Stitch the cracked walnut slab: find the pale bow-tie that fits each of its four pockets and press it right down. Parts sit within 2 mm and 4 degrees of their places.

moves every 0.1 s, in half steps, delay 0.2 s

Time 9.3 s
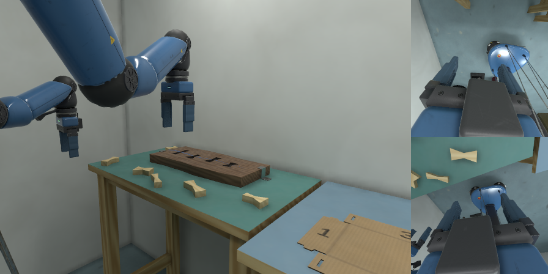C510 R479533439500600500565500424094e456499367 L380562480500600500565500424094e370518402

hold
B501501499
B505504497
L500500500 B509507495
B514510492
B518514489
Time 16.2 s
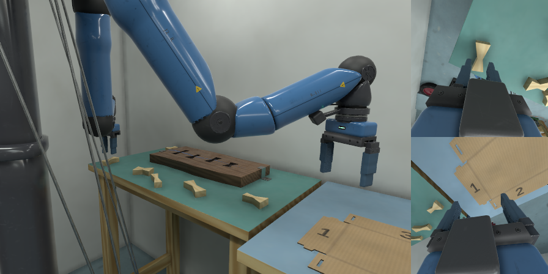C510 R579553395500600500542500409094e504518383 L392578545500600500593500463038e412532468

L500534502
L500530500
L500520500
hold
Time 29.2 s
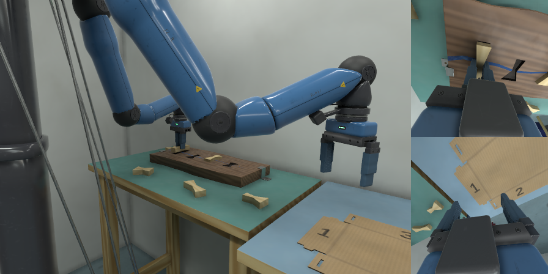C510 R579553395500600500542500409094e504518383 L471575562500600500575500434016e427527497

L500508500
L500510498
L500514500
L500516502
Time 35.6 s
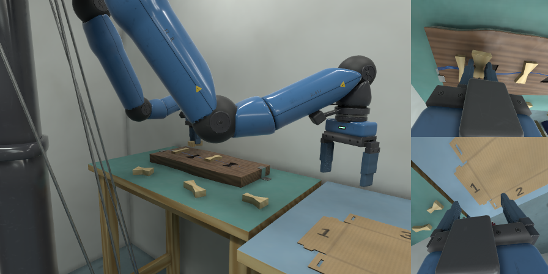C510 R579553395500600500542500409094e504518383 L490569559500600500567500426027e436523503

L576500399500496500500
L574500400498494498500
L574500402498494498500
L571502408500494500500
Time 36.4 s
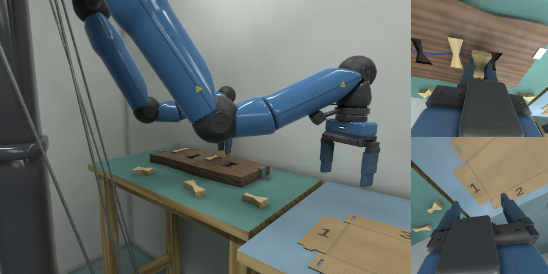C510 R579553395500600500542500409094e504518383 L521570517499600500573501432027e447523488

L510518488
L501512496
hold
hold
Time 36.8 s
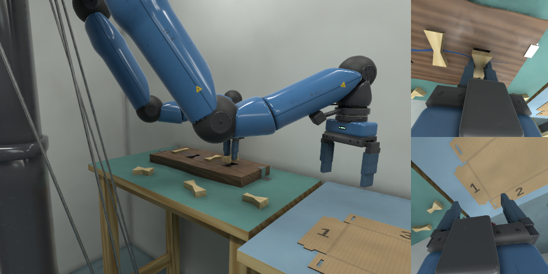C510 R579553395500600500542500409094e504518383 L526574511500600500574500433027e450522486

hold
L500502500
L500506500
L502508500
L500508500
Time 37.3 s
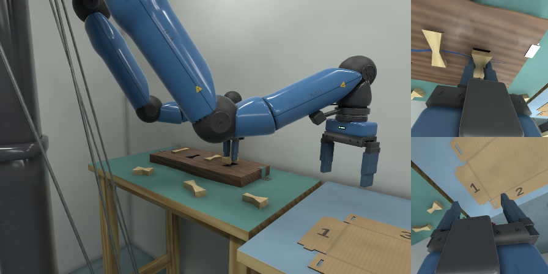C510 R579553395500600500542500409094e504518383 L526574511500600500574500433027e450522486

L500508500
L500510500
L500510500
L500510500
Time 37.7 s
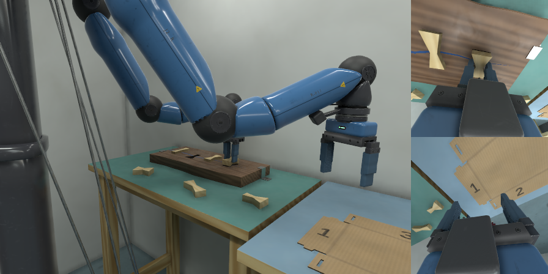C510 R579553395500600500542500409094e504518383 L526576511500600500574500433027e450522486

L500510500
L500510500
L500510500
L500510500
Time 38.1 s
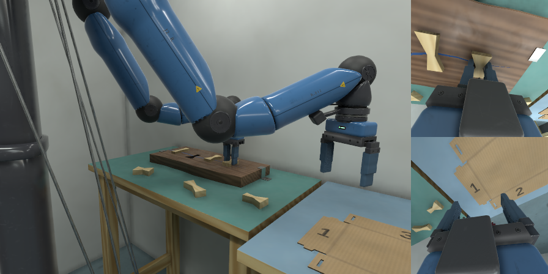C510 R579553395500600500542500409094e504518383 L526579511500600500574500433027e450522486

L500510500
hold
hold
L500508500500500500512
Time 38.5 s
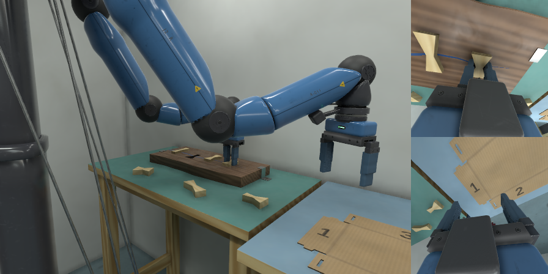C510 R579553394500600500542500409094e504518383 L526579511500600500574500433027e450522486

L500506500
L500504500
L500500500
L500496500
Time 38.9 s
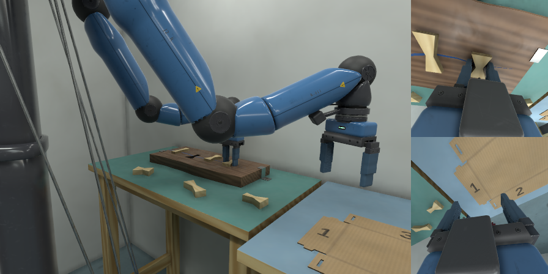C510 R579553395500600500542500409094e504518383 L526580511500600500574500433039e450522486

L500492500
L500482500
L499472494500498500500
L503468467500488500500
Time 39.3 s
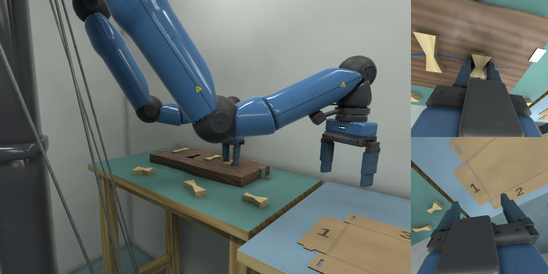C510 R579553395500600500542500409094e504518383 L526579511500600500574500433039e450522486

L509470438500474500500
L514480417500456500500
L516492405500440500500
L515498399498434500500
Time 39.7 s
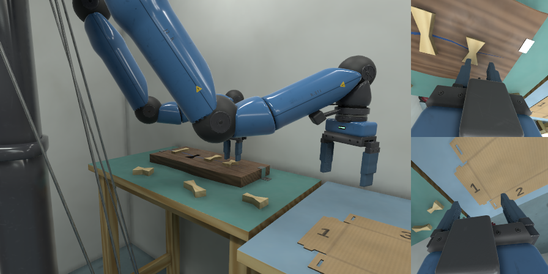C510 R579553395500600500542500409094e504518383 L527572502501600500583500445039e450523483

L515498399498434500500
L515500401498434500500
L515500401500434500500
L515500401500432500500
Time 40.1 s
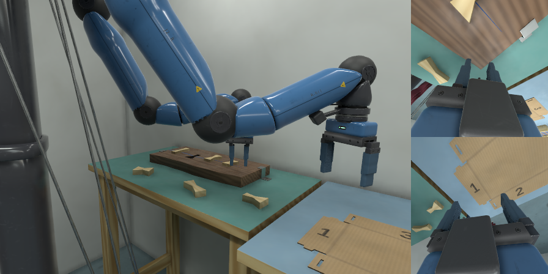C510 R579553395500600500542500409094e504518383 L530572479500600500600500491039e451523476

L515500401498432500500
L516502405498434500500
L515506411500436498500
L509516428500446498500
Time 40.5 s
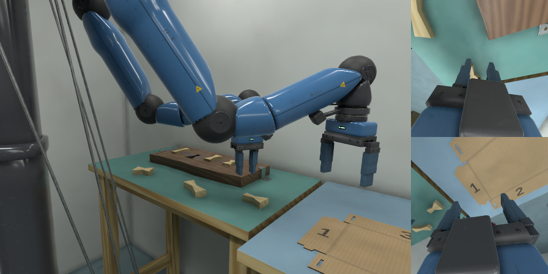C510 R579553395500600500542500409094e504518383 L534572457500600500591500541039e454521468

L508520448500462500500
L504522471498480500500
L502518490498492498500
L500512498
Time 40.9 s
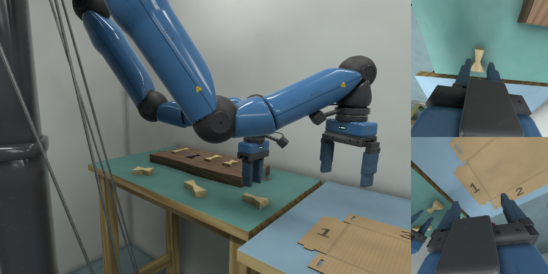C510 R579553394500600500542500409094e504518383 L536576442500600501571500570039e458518462

hold
hold
hold
L500510500
L500522500
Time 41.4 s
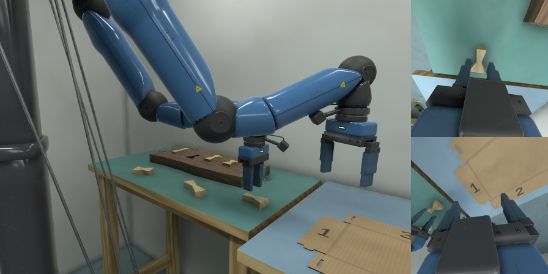C510 R579553395500600500542500409094e504518383 L536578442500600500570500572039e458518461

L500530500500498500500
L500534500
L498528500
L498520500
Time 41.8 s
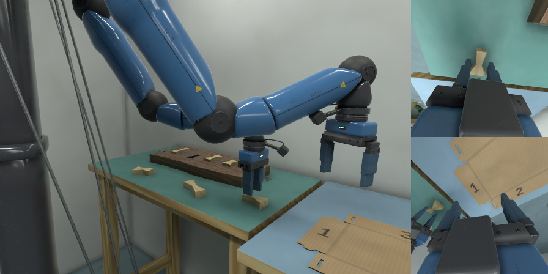C510 R579553395500600500542500409094e504518383 L536582442500600500569500572039e458518461

hold
L500502500
hold
hold
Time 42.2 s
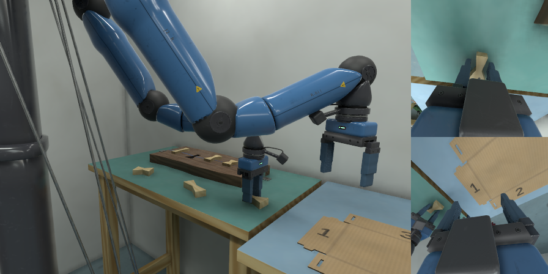C510 R579553395500600500542500409094e504518383 L536587442500600500569500572039e459517461

L500500500500500500461
hold
hold
L498498500
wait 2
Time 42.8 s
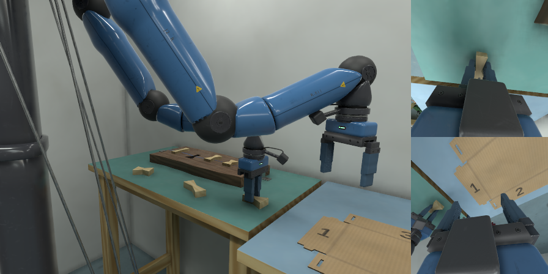C510 R579553395500600500542500409094e504518383 L536587442500600500569500572020e459517461

L500496500
L500484500
L500468502
L495444509
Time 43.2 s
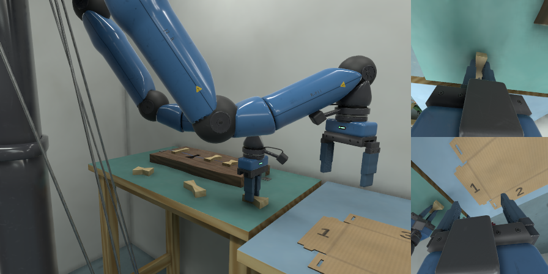C510 R579553395500600500542500409094e504518383 L536587442500600500569500572019e459517461

L488426524500502500500
L474434557500512502500
L459456587500522502500
L451478603500536500500
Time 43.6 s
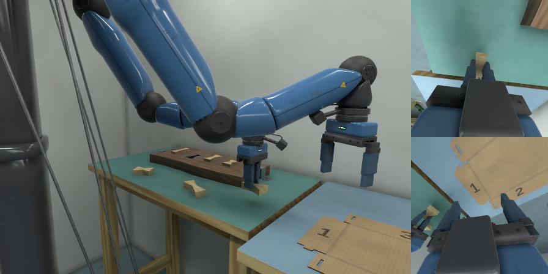C510 R579553395500600500542500409094e504518383 L535575444501600500570500572019e456519463

L448492609502546502500
L446500611502548502500
L446502611500550502500
L448500609500550500500
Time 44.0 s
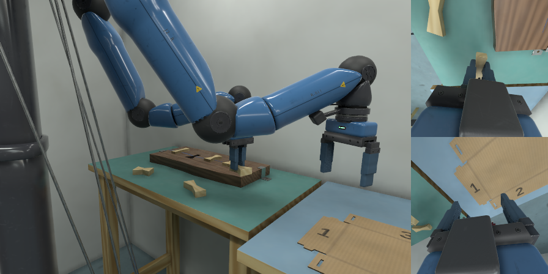C510 R579553395500600500542500409094e504518383 L525569465500600500585500552019e446525471

L448500609502550500500
L448500611502550502500
L448500611502550502500
L448500611502550500500
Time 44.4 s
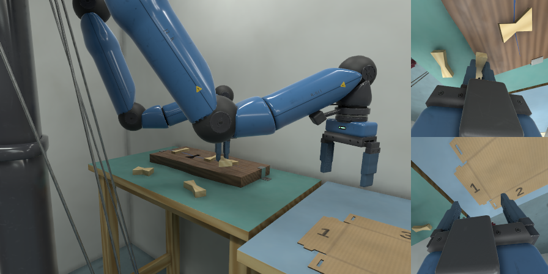C510 R579553395500600500542500409094e504518383 L514569490501600499599500516019e437528477

L448500611500550500500
L448500611500550502500
L448502609502550502500
L451504601502550500500
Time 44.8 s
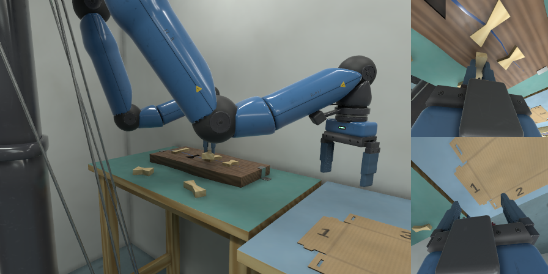C510 R579553395500600500542500409094e504518383 L503569514501600499598499479019e432529483

L457504590502548500500
L465510574502540500500
L474516557502528502500
L485518535502516502500
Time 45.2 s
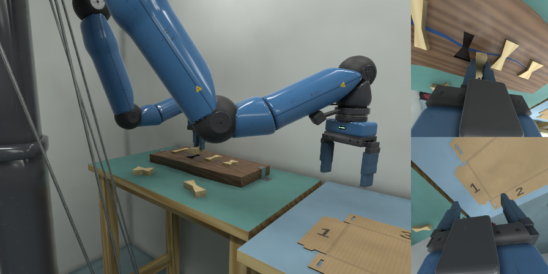C510 R579553395500600500542500409094e504518383 L493569536500600499583499444019e431528489

L494518515
L499510504
L498502500500500500500
hold
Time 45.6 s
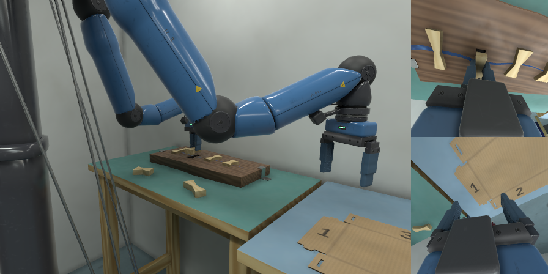C510 R579553395500600500542500409094e504518383 L489573545500600500574500433019e431528492

hold
L500500500
L500504500
L500508500
L500510500
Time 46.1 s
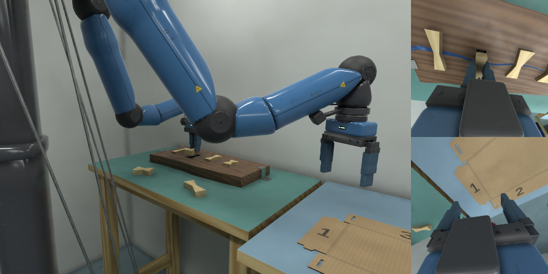C510 R579553395500600500542500409094e504518383 L489574545500600500574500433019e431528491

L500510500
L500510500
L500510500
L500510500
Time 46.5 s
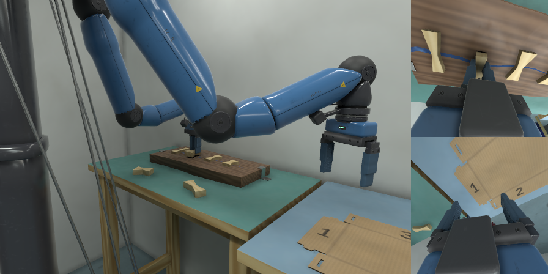C510 R579553395500600500542500409094e504518383 L489576545500600500574500433019e431528491

L498508500
L500510500
L500510500
L500510500
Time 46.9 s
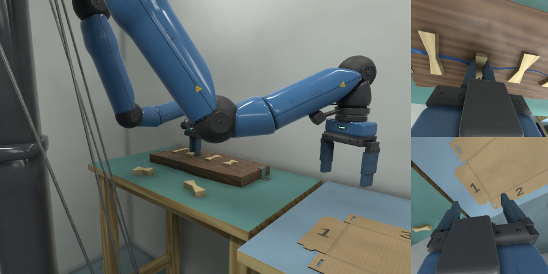C510 R579553395500600500542500409094e504518383 L489578545500600500574500433019e430528491

L500508500
hold
L500508500
hold
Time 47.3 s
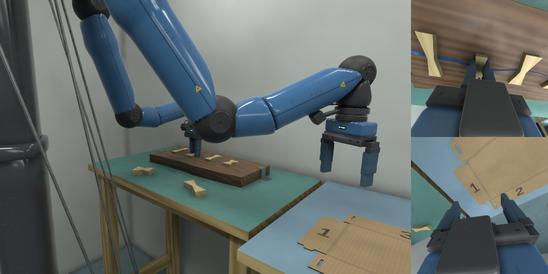C510 R579553394500600500542500409094e504518383 L489580545500600500574500433019e431528491

hold
L500508500500500500531
L500506500
L500504500
L500500500
L500498498
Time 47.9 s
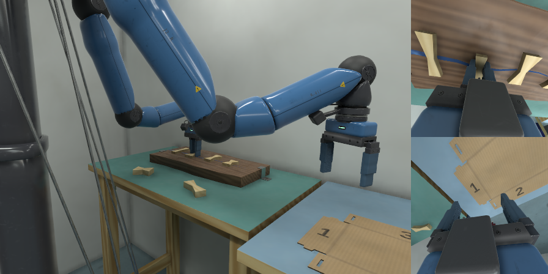C510 R579553394500600500542500409094e504518383 L489580545500600500574500433026e431528491

L500494500
L498482500
L495468497
L481454483
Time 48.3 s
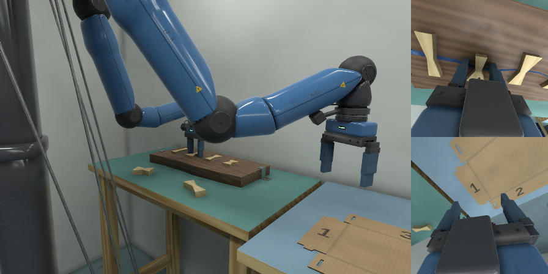C510 R579553395500600500542500409094e504518383 L489579545500600500574500433050e430528491

L462446465
L443462446
L431484436
L436496441
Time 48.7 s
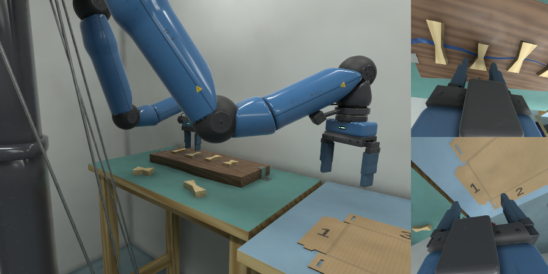C510 R580553395500600500542500409094e504518383 L485570541500600500574500433050e427529488

L448500453
L465502469
L481502481
L493502491
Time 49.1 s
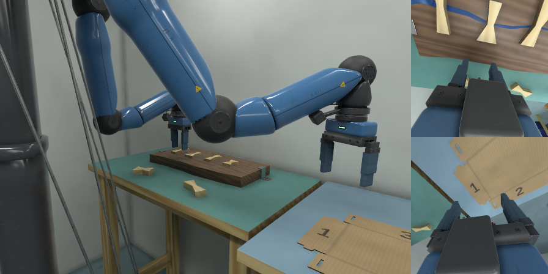C510 R579553394500600500542500409094e504518383 L471568529500600500574500433050e415532477

L498500498
hold
hold
hold
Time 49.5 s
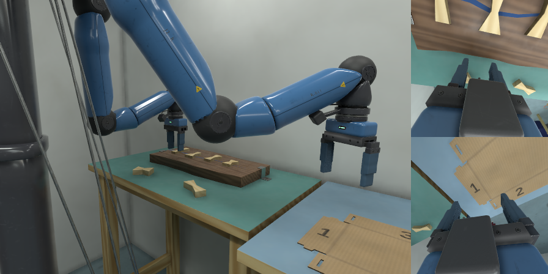C510 R579553395500600500542500409094e504518383 L469568526500600500574500433050e412532475

hold
hold
hold
hold
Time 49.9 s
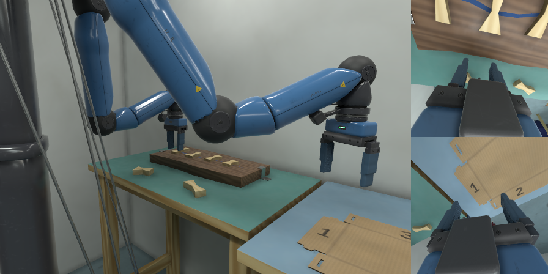C510 R579553395500600500542500409094e504518383 L469568526500600500574500433050e412532475

hold
hold
hold
hold
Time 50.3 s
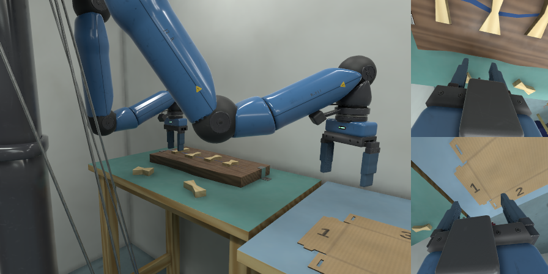C510 R579553395500600500542500409094e504518383 L469568526500600500574500433050e412532475

done
